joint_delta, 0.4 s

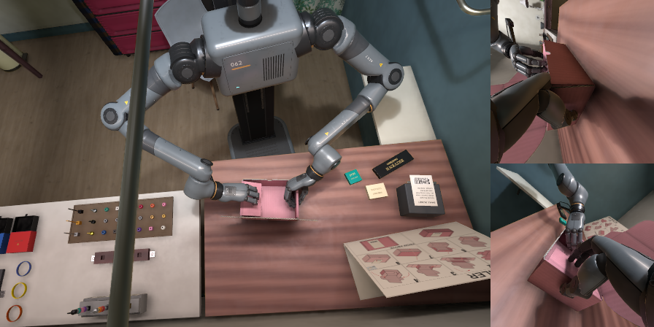R joints 14 73 -37 126 97 -36 -46, 448 -139 871, 11 26 -96, 24 93 28, 48, tips 17 13 124, 26 78 125, 6 77 125, -15 77 121. L joints 25 54 -60 118 44 -27 -52, 505 42 826, 65 -15 -74, 24 97 1, 4, tips 12 -36 122, 24 -56 124, 6 -57 124, -14 -58 120. Torso joints 671. Base. Camera 692 -101 1858, -35 -2 -94, 22 97 -10

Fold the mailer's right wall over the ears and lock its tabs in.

R509493418552145501712493t500506500i500495500m500496500r500493500 L496496501498487499500496t500478490i499517492m500505498r500502499 B500500500
